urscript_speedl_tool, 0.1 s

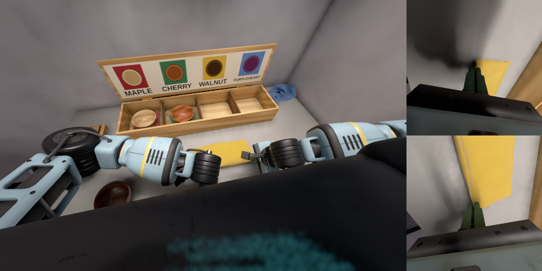R 211 526 235, -6 94 32, -18 -33 93, 3. L -4 525 194, -5 94 33, -18 -33 92, 2. Base. Head -12 55. Camera 551, 0 82 57, 100 0 0

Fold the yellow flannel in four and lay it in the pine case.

speedl(in_tool([-0.002, -0.014, 0.008, 0.00, 0.00, 0.00]), a=5) # right
rq_move(243) # right
speedl(in_tool([0.004, -0.017, 0.006, 0.00, 0.00, 0.00]), a=5) # left
rq_move(255) # left
set_base([0.000, 0.000, 0.00])
set_head([0.00, 0.00])
